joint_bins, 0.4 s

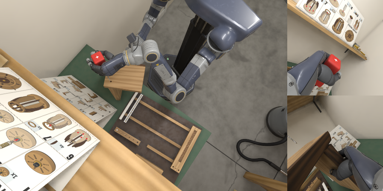R joints 41 15 -72 109 -21 -45 112, 553 -26 1067, 61 72 -32, 77 -64 1, 22, tips 15 25 125, 21 62 126, 4 62 126, -13 61 122, -28 59 109. L joints 10 79 -32 91 28 -75 101, 621 -4 1423, 48 -84 -25, -87 -49 -4, 9, tips 20 -28 122, 21 -59 123, 4 -47 122, -12 -53 121, -27 -70 109. Torso joints 656. Base. Camera 632 376 2103, -14 -20 -97, -82 57 0

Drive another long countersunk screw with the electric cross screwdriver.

128 128 128 128 128 128 128 18 128 128 128 128 128 128 128 128 128 128 128 128 128 128 128 129 121 127 132 126 131 128 0 128 128 128 128 129 128 128 128 128 129 129 128 128 128 128 128 128 128 128
